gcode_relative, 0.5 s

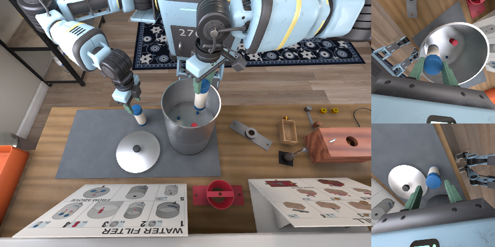R 405 -243 168, 2 -1 -100, -99 16 -2, 56. L 401 23 327, 0 0 -100, 78 -62 0, 42. Base. Camera 754 14 750, -45 -6 -89, -13 99 0

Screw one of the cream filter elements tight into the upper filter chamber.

T1 G91 G1 X0.2 Y-0.6 Z-1.1 A0.0 B0.2 C0.2 S56.2
T2 G91 G1 X0.1 Y-0.3 Z-15.2 A0.0 B0.0 C0.0 S32.4
